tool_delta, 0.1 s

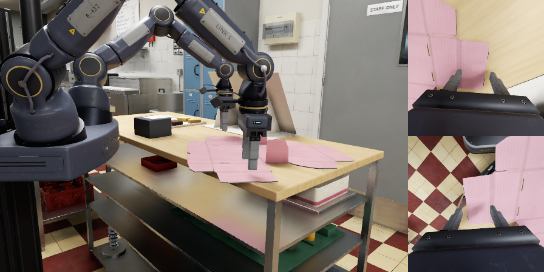R 114 211 735, -1 100 7, -7 -7 100, 65. L 81 216 1225, -1 100 -7, -6 7 100, 65. Base. Camera 1103, 0 20 98, 100 -1 0

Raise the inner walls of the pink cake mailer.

R501495533500500500500 L498501530500500500499
